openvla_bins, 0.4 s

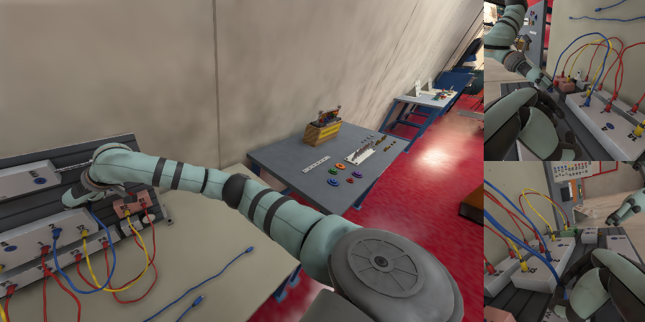R -420 117 445, -41 42 81, -79 29 -55, 1, tips 16 28 90, 16 46 91, 6 37 56. L -543 138 285, -50 44 75, -77 16 -61, 13, tips 14 -22 90, 14 -57 92, 5 -37 62. Base. Head -38 31. Camera 639, 5 -82 -57

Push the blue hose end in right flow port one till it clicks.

125 125 133 128 128 128 0 128 129 127 128 128 128 128 128 127 128 128 128 128 128 128 40 128 128 128 128 128 128 128 128 128 128 128 128 128 128
